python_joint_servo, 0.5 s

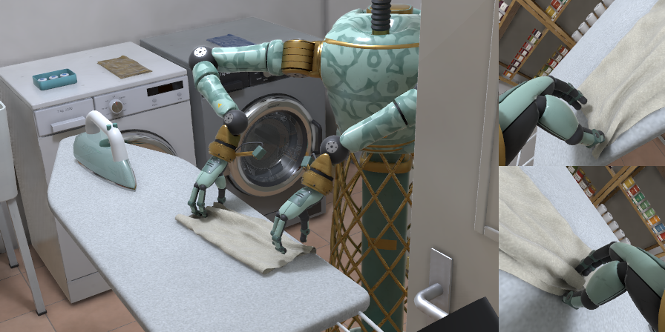R joints 120 88 30 131 -152 -64 95, 338 -330 892, 1 -1 -100, 87 -50 1, 36, tips 13 15 105, 18 61 105, 4 67 105. L joints 95 -8 59 68 66 35 -115, 467 -109 911, 5 -3 -100, -83 56 -6, 47, tips 13 -8 105, 18 -67 105, 3 -68 105. Torso joints 729. Camera 1613 223 1642, -85 -30 -42, -31 95 -6
right.servo_j([2.095, 1.533, 0.516, 2.292, -2.651, -1.120, 1.654])
right.gripper.move(0.036)
right.move_thumb(0.013, 0.015, 0.105)
right.move_index(0.018, 0.061, 0.105)
right.move_middle(0.004, 0.067, 0.105)
left.servo_j([1.654, -0.136, 1.024, 1.184, 1.156, 0.620, -2.015])
left.gripper.move(0.047)
left.move_thumb(0.013, -0.008, 0.105)
left.move_index(0.018, -0.067, 0.105)
left.move_middle(0.003, -0.068, 0.105)
torso.move(0.729)

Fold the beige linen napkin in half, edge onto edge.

right.servo_j([2.090, 1.531, 0.512, 2.288, -2.651, -1.113, 1.659])
right.move_middle(0.004, 0.066, 0.106)
left.servo_j([1.658, -0.148, 1.035, 1.150, 1.271, 0.649, -2.103])
left.gripper.move(0.045)
left.move_thumb(0.013, -0.011, 0.105)
